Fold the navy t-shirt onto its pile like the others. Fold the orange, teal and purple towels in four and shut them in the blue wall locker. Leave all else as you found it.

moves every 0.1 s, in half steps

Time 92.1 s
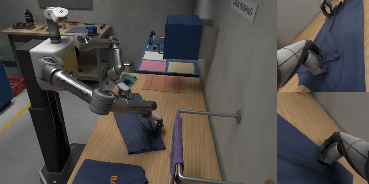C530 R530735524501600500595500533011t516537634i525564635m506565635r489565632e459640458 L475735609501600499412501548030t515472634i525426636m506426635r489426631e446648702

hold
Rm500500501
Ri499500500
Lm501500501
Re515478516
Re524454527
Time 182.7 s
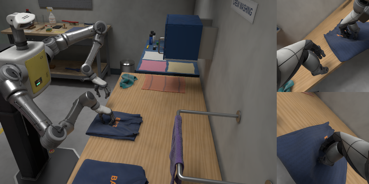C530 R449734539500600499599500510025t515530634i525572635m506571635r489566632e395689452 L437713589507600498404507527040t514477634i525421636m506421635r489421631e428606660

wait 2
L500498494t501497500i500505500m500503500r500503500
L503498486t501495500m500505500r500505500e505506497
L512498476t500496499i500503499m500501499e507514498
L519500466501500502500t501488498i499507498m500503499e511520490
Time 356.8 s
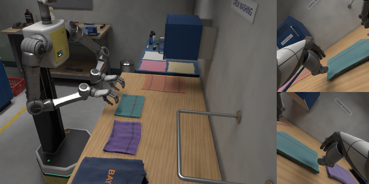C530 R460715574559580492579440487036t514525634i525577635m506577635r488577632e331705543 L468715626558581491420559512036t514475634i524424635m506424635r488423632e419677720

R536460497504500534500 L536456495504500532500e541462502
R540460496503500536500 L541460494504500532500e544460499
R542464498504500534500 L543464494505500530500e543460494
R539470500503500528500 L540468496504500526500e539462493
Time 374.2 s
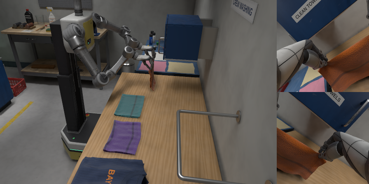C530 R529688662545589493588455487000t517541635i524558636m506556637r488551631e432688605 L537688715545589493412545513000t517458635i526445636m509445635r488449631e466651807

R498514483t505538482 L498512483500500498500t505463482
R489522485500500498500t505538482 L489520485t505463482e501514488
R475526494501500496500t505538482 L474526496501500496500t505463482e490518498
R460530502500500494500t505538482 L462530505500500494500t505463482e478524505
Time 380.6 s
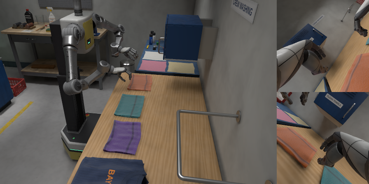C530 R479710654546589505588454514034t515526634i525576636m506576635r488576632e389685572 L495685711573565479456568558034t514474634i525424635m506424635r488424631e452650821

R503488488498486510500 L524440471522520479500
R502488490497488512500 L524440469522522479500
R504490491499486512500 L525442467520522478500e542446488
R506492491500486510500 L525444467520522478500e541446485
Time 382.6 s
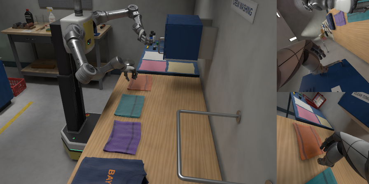C530 R487707650512599509577485561034t515526634i525576636m506576635r488576632e419649553 L530634663584526452549502587034t514474634i525424635m506424635r488424631e487598792

L504492493503502497500
hold
hold
hold
hold
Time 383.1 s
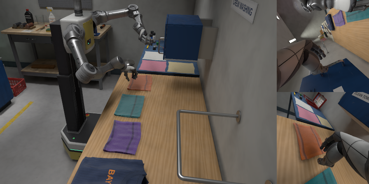C530 R487707650511599509577486562034t515526634i525576636m506576635r488576632e420648553 L530633662584526451550500586034t514474634i525424635m506424635r488424631e488597790

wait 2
R497498503
L496498501
hold
R500500502
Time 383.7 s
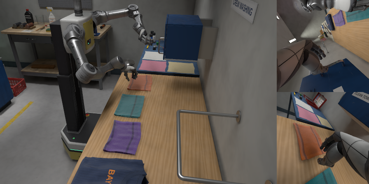C530 R487707650511599509577486562034t515526634i525576636m506576635r488576632e420648553 L530633662584526452550500586034t514474634i525424635m506424635r488424631e488597790

hold
L502500499t500498500i500502500m500502500r500502500
R498498501 L510502494t500495499m500501500
L522506487t500498500i500501500r500500501
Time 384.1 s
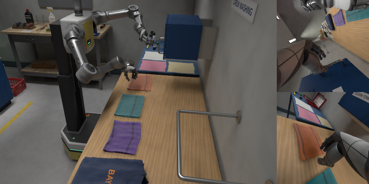C530 R487707651511599509577486562034t515526634i525576636m506576635r488576632e420649553 L532634661584526451550500586030t515472634i525426635m506426635r488425631e488598790

L534512480t500498500r500501500
L541514475t500501500i500501500m500501500
L543514476
L536512480
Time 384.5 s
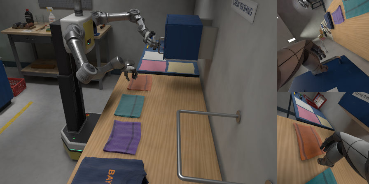C530 R487707650511599509577486562034t515526634i525576636m506576635r488576632e420649553 L541637656583526451550500586029t515472634i525427635m506426635r488426631e491606784

L527510484
L515504491
hold
hold
L498498501
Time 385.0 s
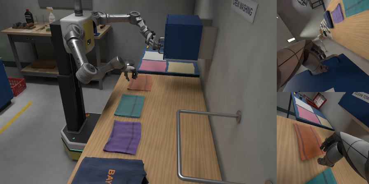C530 R487707650511599509577486562034t515526634i525576636m506576635r488576632e420649553 L544638654584526451550500586029t515472634i525427635m506427635r488426631e492610781

hold
Lt500497500i500503500m500503500r500503500
Lt501496500i500504500m500505500r500504500
Li500504500r500504500
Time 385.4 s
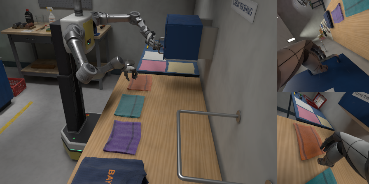C530 R487707650511599509577486562034t515526634i525576636m506576635r488576632e420649553 L545638654584526451550500586025t515470634i525429635m506429635r488428631e492611781

Lt501497500i500504500m500505500r500504500
Lt500497500i500504500m500505500r500504500
Lt500497500i500504500m500505500r500504500
Lt500497500i500504500m500505500r500504500
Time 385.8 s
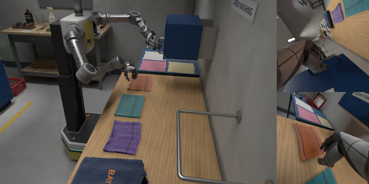C530 R487707650511599509577486562034t515526634i525576636m506576635r488576632e420649553 L545638654584526451550500586015t516466634i525434635m506435635r488433631e492611781

Lt501497500i500504500m500505500r500504500
Lt501497500i500505500m500505500r500504500
Lt501497500i500505500m500505500r500504500
Lt500497500i500505500m500505500r500504500
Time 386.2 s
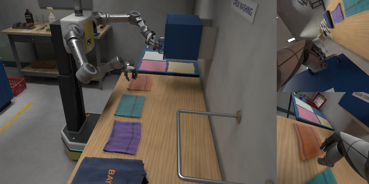C530 R487707650511599509577486562034t515526634i525576636m506576635r488576632e420649553 L545638654584526451550500586006t516463634i525439635m506441635r488438631e492611781

Lt500497501i500505500r500504500
Lt501497501i500504500r500504500
Lt501496500i500502500r500504500
Lt501494500i499501500
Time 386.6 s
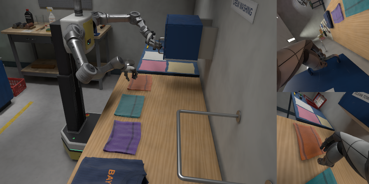C530 R487707650511599509577486562034t515526634i525576636m506576635r488576632e420649553 L545638654584526451550500586000t517460635i526443636m506445635r488443631e492611781

Lt501492497i498506498m500502499r500504500
Lt502480492i497513495m500505497r500505500
Lt503470485i496520491m500508495
Lt503469485i495521490m500508496
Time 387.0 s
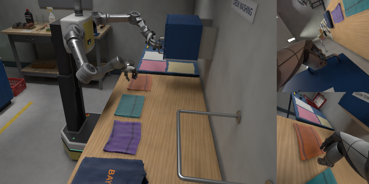C530 R488707650511599509577486562034t515526634i525576636m506576635r488576632e420649553 L545638654584526452550500586000t518455634i524444636m506448633r488448631e492611781

Lt503471486
Lt502472486
Lt502471486
Lt502471486
Lt502471486
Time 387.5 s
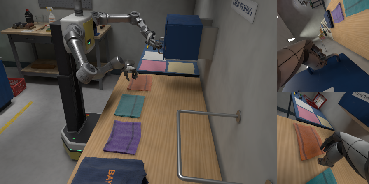C530 R487707650511599509577486562034t515526634i525576636m506576635r488576632e420649553 L545638654584526452550500587000t518455633i527445636m507449633r488449631e492611781

Lt502471486
Lt502471486
Lt502471486
Lt502471486
Lt502471486
L491498502t502471486
L489498501500502500500t502471486
L487498503t502471486
L483498504t502471486
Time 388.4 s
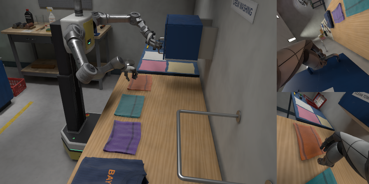C530 R488707650511599509577486562034t515526634i525576636m506576635r488576632e420649553 L545638654583526451551501586000t518455633i527445636m507449633r488449631e492612782

L483498504502502499500t502471486
L480498505t502471486
L482498506t502471486
L484498504500502500500t502472486
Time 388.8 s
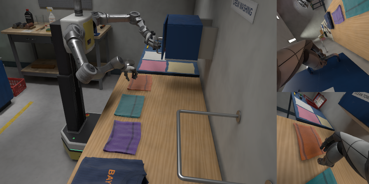C530 R487707651511599509577486562034t515526634i525576636m506576635r488576632e420649553 L542638655583526450551500586000t518455633i527445635m507449633r488449631e492611783

L484498504500504500500t502472486
L482498506t502472486
L480498505502504499500t502472486i494520490
L480498505t502472487
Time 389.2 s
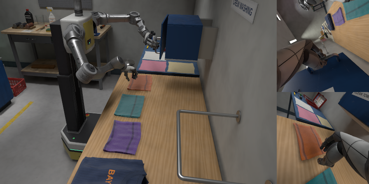C530 R487707651511599509577486562034t515526634i525576636m506576635r488576632e420649553 L539638656582526448554500584000t518454633i526445635m507449633r488449631e491611785

L478498507500504500500t502472487
L475496508500504500500t502472487
L473496510500504500500t502472487
L468496511500504498500t502472487
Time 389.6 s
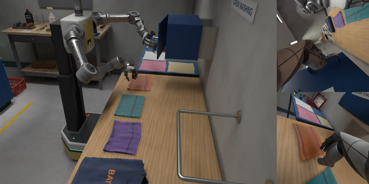C530 R487707651511599509577486562034t515526634i525576636m506576635r488576632e420649553 L534638657580526446556500583000t518454633i524445635m507449633r488449631e490612788

L468498513500506498500t501472487
L470498513500506500500t501472486
L477498509t501472487
Lt501472487
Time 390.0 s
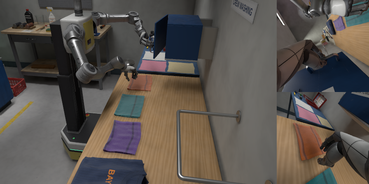C530 R487707651511599509577486562034t515526634i525576636m506576635r488576632e420649553 L529638660578526443559500581000t518454633i524445635m507449633r488449631e488612792

Lt501473487
Lt500473487
Lt500472487
L494496500t500473487
L489496503500502500500t500473487
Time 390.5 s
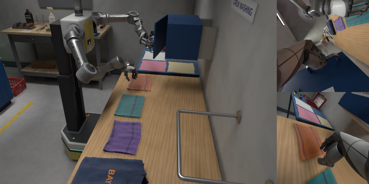C530 R487707651511599509577486562034t515526634i525576636m506576635r488576632e420649553 L529638660578526443559500581000t518454633i524445635m507449633r488449631e488612792

L479498509500504500500t500473487
L467498516500506498500t499473487
L457498524500508498500t499473487
L449498532500510500500t499473487
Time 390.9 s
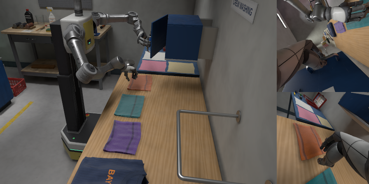C530 R487707651511599509577486562034t515526634i525576636m506576635r488576632e420649553 L523638663576526440562500578000t518454633i524445635m507449633r488449631e485614797

L445498538500510500500t499473487
L445498540500510500500t499473487
L447498540500512500500t498473487
L450498543500512500500t498473487
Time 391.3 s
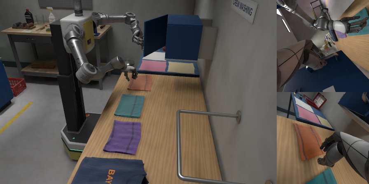C530 R487707651511599509577486562034t515526634i525576636m506576635r488576632e420649553 L512638672571526434568500573000t518454633i523445635m507449633r488449631e479618806

L451498546500512500500t498473487
L453498546500510500500t498473487e456536545
L455498548500510498500t503470485i497519491e452538542
L456498551500512498500t502470485e448538545
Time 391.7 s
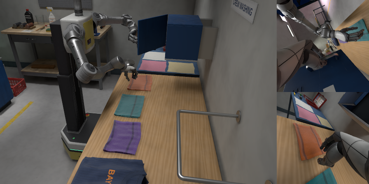C530 R488707651511599509577486562034t515526634i525576636m506576635r488576632e420648554 L502638682565526429574500567000t518454633i524445635m507449633r488449631e469625817

L458498551500512500500t502470485
L460498552500512500500t502471485i496518491
L464498555500510500500t502470485
L465498557500510500500t502470485i496517492
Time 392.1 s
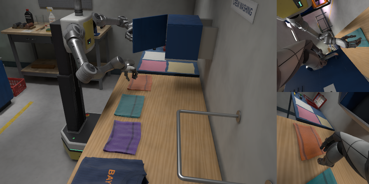C530 R488707651511599509577486562034t515526634i525576636m506576635r488576632e420648554 L494638693559526423579500561000t518454633i526446635m507449633r488449631e457630826

L467500558500510498500t502470485i495515493
L471500559500512498500t502470485
L473498559500512500500t503470485i498520491
L475498560500510500500t504470485m499506497
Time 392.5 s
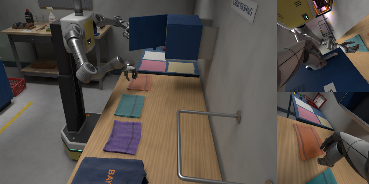C530 R488707651511599509577486562034t515526634i525576636m506576635r488576632e420648554 L489638706552526419584500554000t518455633i520445635m507449633r488449631e444630834

L477498560500510500500t504470485
L481500561500510500500t504470485
L482500562500510500500t504469485
L484498564500512500500t504469485
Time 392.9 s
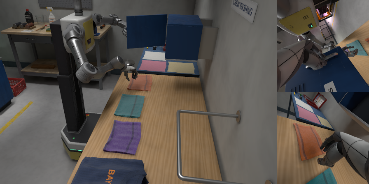C530 R488707651511599509577486562034t515526634i525576636m506576635r488576632e420648554 L486638719546526415588500547000t518455633i525446635m506450633r488449631e433627840

L488498565500512500500t505469485
L490500564500510498500t505469484
L492500564500510498500t505469484
L494498565500510500500t506469484
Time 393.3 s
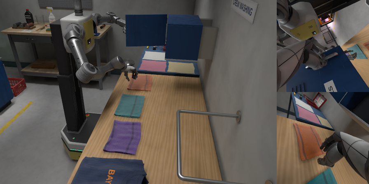C530 R488707651511599509577486562034t515526634i525576636m506576635r488576632e420648554 L485638733538525411592500540000t518455634i525447635m506450633r488449631e425623843

L498498565500510500500
L500498564502510500500i495519490
L501498560502510499500
L501498554500510498500t507468484
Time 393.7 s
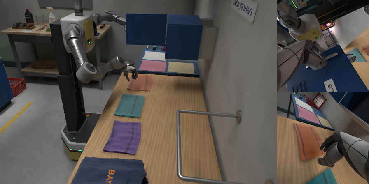C530 R488707651511599509577486562034t515526634i525576636m506576635r488576632e420648554 L486638746531526409595500532000t518455634i524447635m506451633r488449631e423619844

L500498541500506500500t507468484
L498498526500504500500t508468484i496518491
L494498515t508468483
L492498508t508468483
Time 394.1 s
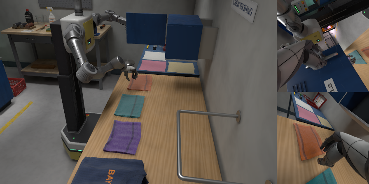C530 R488707651511599509577486562034t515526634i525576636m506576635r488576632e420648554 L487638752527526407596500528000t518455634i524447635m506451633r488449631e423619844

Lt508468483
Lt509468483
Lt509468483
L489498503t509468483i496519490
L483498504t509468483 B503500500
L476498504t510467483 B506500500
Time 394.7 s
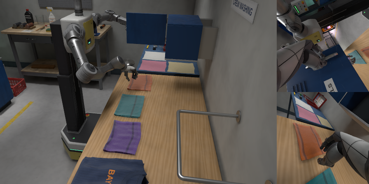C530 R488707651511599509577486562034t515526634i525576636m506576635r488576632e420648554 L487638753528526407596500528000t518456634i524447635m506451633r488449631e423618844

L472498505t510467483i496518491 B510500500
L467498506t510467483 B512500500
L463498507t511467483e478474507 B513500500
L461498507t511467483i495519490e475470508 B514500500
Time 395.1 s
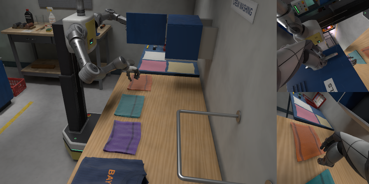C530 R493707650511599509577486562034t515526634i525576636m506576635r488576632e425648553 L487638753527526407596500528000t518456634i525447635m506451633r488449631e423614845

L461498507t511467483 B514500500
L464498505t511467483 B513500500
L467498506t512467483i495519490 B512500500
L472498505t512467483i495520490 B510500500
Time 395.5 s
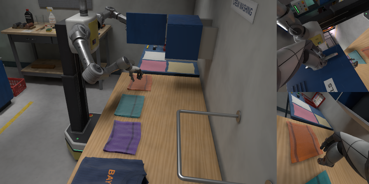C530 R498707649511599509577486562034t515526634i525576636m506576635r488576632e430649552 L487638753528526407596500529000t518455634i525447635m506451633r488449631e424610845

L478498505t512467483 B506500500
Lt512467483 B503500500
Lt513467482
Lt513467482
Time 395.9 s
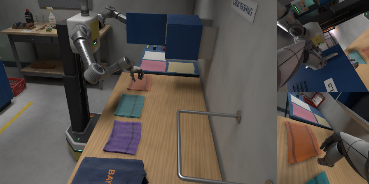C530 R500707649511599509577486562034t515526634i525576636m506576635r488576632e432649552 L488638753528526407596500528000t518455633i524447635m506451633r488449631e424609845

L491498502t513467482
Lt513467482
Lt514467482
Lt514467482
Lt514467482
Lt514467482
Lt514467482
L494498500t515467482
Re490522506 Lt515467482
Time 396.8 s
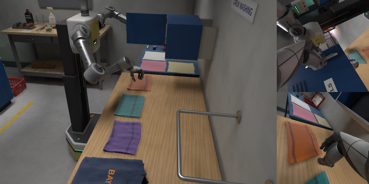C530 R500707649511599509577486562034t515526634i525576636m506576635r488576632e432649552 L488638752527526407596500528000t518455633i524446635m506451633r488449631e425609845

Re471554515 Lt515467482i496521489
Re459574525 Lt515467482
Re455580532 Lt515467482
Re455584540 Lt515467482
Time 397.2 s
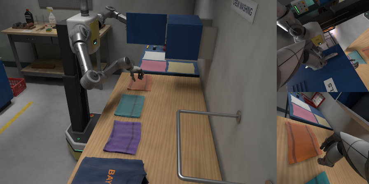C530 R500707649511599509577486562034t515526634i525576636m506576635r488576632e424662556 L488638752527526407596500528000t518455633i524447635m506451633r488449631e425609845

Re454586550 Lt515467482
Re456588561 Lt515466481
Re457586572 Lt515467482
Re465576572 Lt515467482
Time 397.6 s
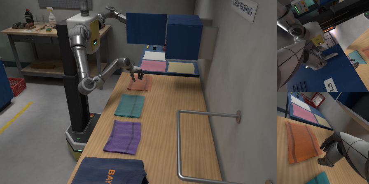C530 R500707649511599510577486562034t515526634i525576636m506576635r488576632e414680568 L488638753527526407596500528000t518455633i524446635m506451633r488449631e425609845

Re482544547 Lt515467482
Lt515467482
Lt515467482
Lt515467482
Lt515467482
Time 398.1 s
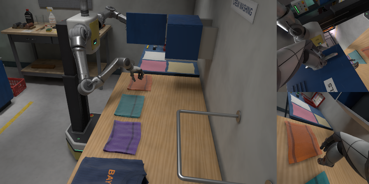C530 R500707649511599509577486562034t515526634i525576636m506576635r488576632e411686574 L488638753527526407596500528000t518455633i524447635m506451633r488449631e425609845

R495498495500498500500t499496500i500503500m500504500r500504500 Lt515467482
R493498486500496500500t499493500i500507500m500507500r500507500 Lt515467482
R487498468498490500500t498490500i500510500m500510500r500510500 Lt515467482
R482500450498484501500t498489500i500511500m500510500r500511499 Lt515467482
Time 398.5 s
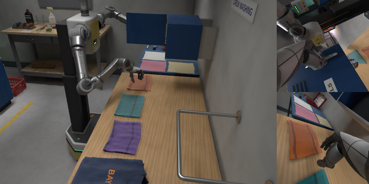C530 R499707644511599508574487566050t513518634i525584636m506584635r488584632e410683570 L488638753527526407596500528000t518455633i524447635m506451633r488449631e425609845

R478504433498478501500t498489500i500511500m500511500r500511499 Lt515467482
R474506423497474503500t498490500i500510500m500510500r500510500 Lt515467482
R474508421497474503500 Lt515467482
R478512424497472503500 Lt515467482
